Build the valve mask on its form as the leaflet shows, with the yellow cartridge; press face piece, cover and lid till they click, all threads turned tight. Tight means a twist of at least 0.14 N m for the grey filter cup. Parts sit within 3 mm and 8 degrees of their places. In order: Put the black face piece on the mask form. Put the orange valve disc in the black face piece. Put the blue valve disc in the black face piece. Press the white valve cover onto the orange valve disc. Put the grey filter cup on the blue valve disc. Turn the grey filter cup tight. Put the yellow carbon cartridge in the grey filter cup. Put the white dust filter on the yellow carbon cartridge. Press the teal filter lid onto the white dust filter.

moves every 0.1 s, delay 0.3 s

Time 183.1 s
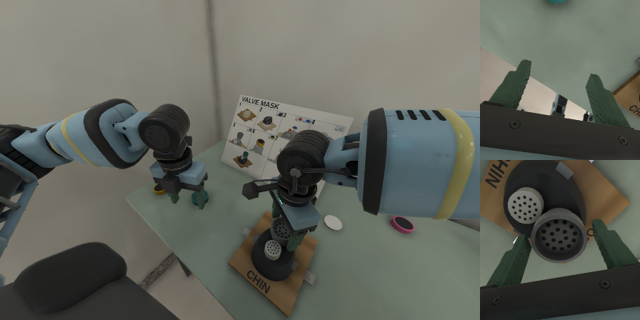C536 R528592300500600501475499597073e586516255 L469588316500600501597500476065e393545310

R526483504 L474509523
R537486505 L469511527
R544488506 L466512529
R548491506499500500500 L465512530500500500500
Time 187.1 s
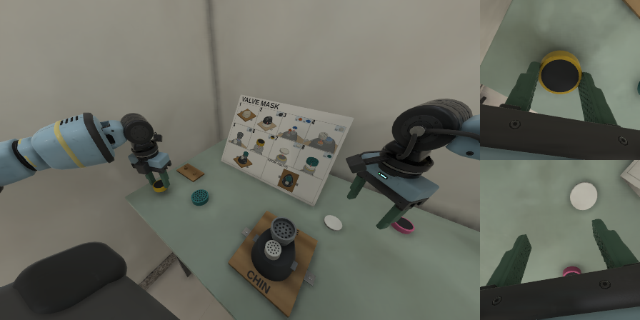C536 R577581307500600500475500597073e609517238 L433603349500600501597500476046e376549295

L546481476
L547483476
L548485476e533494524
L548487475e535493523
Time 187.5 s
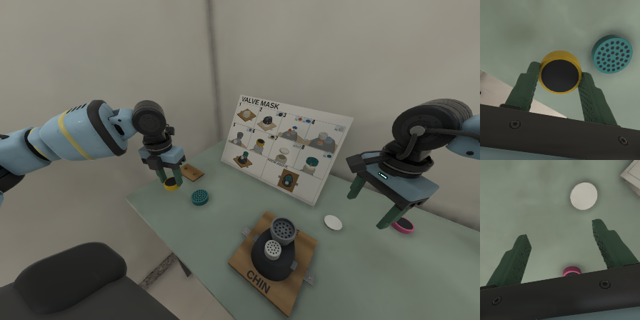C536 R577581307500600500475500597073e609517238 L450593340500600500597500476046e383547302

L548488475e538493522
L549489475
L549491475500500500500
L549492475
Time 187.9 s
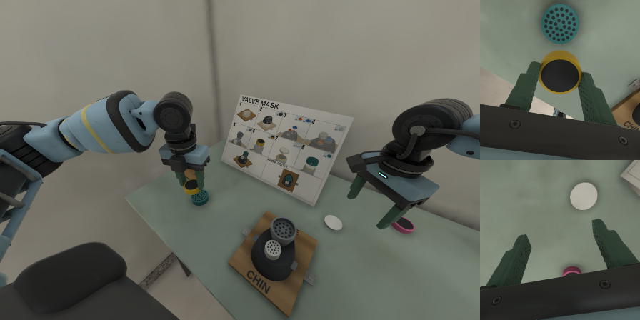C536 R577581307500600500475500597073e609517238 L471586329500600500597500476046e397545312

L549494475
L549496474e551493510
L549498474e552491506
L549500475
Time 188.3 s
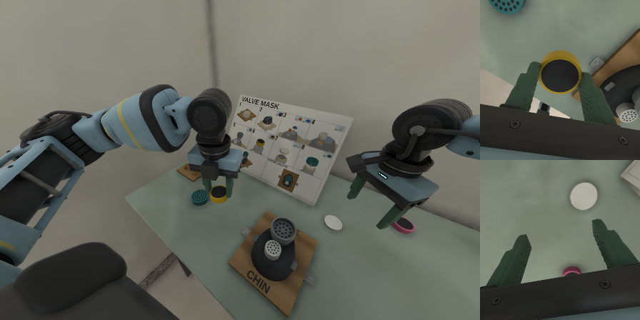C536 R577581307500600500475500597073e609517238 L492582318499600500597501477046e416543321

L547502476
L541505479
L532506483
L523505488
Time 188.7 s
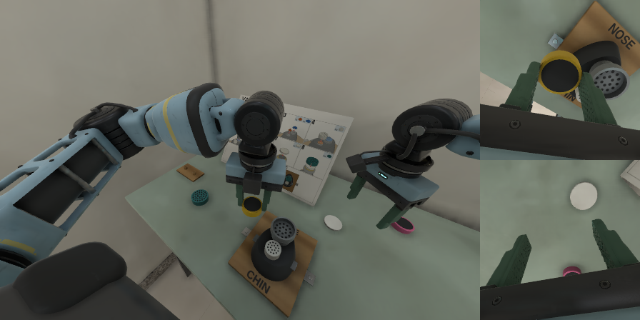C536 R577581307500600500475500597073e609517238 L513581307499600500597501477046e439540324

L514504493
hold
hold
hold
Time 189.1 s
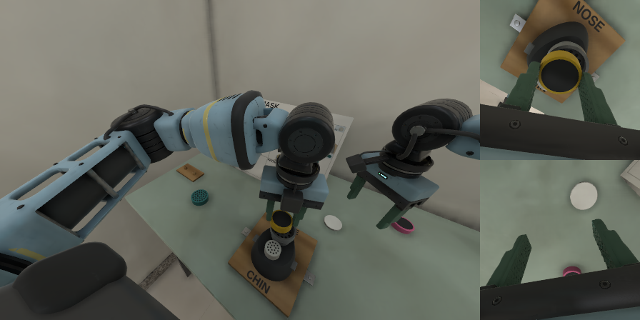C536 R577581307500600500475500597073e609517238 L528583300499600500597501477046e455540323

hold
hold
L500502500
L499504501
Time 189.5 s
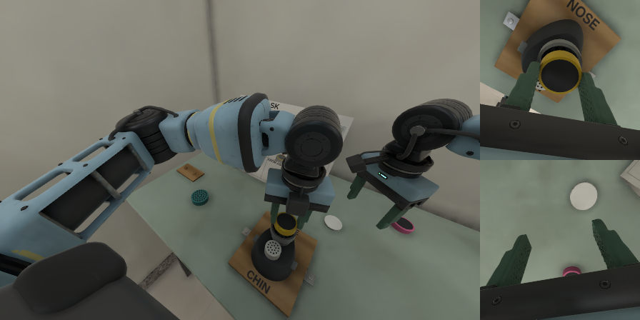C536 R577581307500600500475500597073e609517238 L529584299500600500597500476046e456541323

L499506501
L500506500
L500506500
L500506500
L500506500
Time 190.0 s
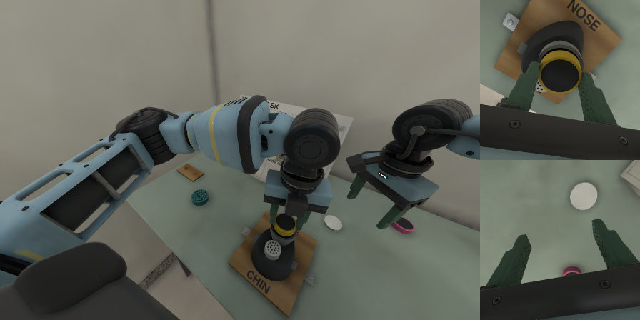C536 R577581307500600500475500597073e609517238 L529585299500600500597500476046e456542323

L500505500
L500505500
hold
hold
